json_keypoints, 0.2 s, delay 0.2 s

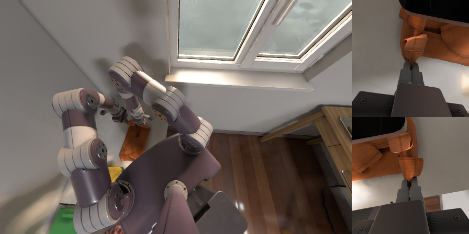R 397 -62 128, -2 0 -100, 71 -70 -1, 7. L 489 35 128, -1 1 -100, -71 70 1, 5. Base. Camera -4 -40 891, 35 -27 -90, -61 -79 0
{"right": {"points": [398.5, -61.8, 248.0, 387.2, -52.7, 128.1, 406.3, -71.5, 127.9]}, "left": {"points": [490.4, 33.9, 247.8, 480.5, 43.7, 128.0, 498.1, 26.3, 127.7]}, "base": [0.0, 0.0, 0.000]}

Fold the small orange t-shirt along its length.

{"right": {"points": [398.7, -60.6, 247.7, 387.8, -52.1, 127.8, 405.8, -69.8, 127.6]}, "left": {"points": [490.4, 34.9, 247.7, 482.3, 43.0, 127.8, 496.5, 28.9, 127.6]}, "base": [-68.7, 66.9, -0.002]}
